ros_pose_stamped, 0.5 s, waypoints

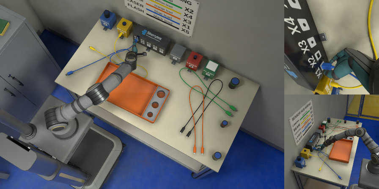R 684 -75 42, 87 49 -1, 0 -1 -100, 14, tips 12 21 104, 13 60 105, 6 37 56. Base. Camera -44 -604 1619, 28 20 -94, 50 -87 -3
pose: {position: {x: 0.6836, y: -0.0746, z: 0.0421}, orientation: {x: -0.613, y: 0.356, z: -0.356, w: 0.609}}
gripper: {position: 0.0145}
thumb: {thumb_x: 0.0116, thumb_y: 0.0214, thumb_z: 0.1038}
index: {index_x: 0.0127, index_y: 0.0598, index_z: 0.1049}
middle: {middle_x: 0.0056, middle_y: 0.0371, middle_z: 0.0559}
base: {forward: 0.0000, left: 0.0000, turn_left: 0.000}

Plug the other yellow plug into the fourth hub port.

pose: {position: {x: 0.6637, y: -0.0950, z: 0.0615}, orientation: {x: -0.613, y: 0.356, z: -0.356, w: 0.609}}
gripper: {position: 0.0149}
thumb: {thumb_x: 0.0123, thumb_y: 0.0199, thumb_z: 0.1045}
index: {index_x: 0.0127, index_y: 0.0587, index_z: 0.1050}
middle: {middle_x: 0.0056, middle_y: 0.0361, middle_z: 0.0619}
base: {forward: 0.0001, left: 0.0000, turn_left: 0.000}
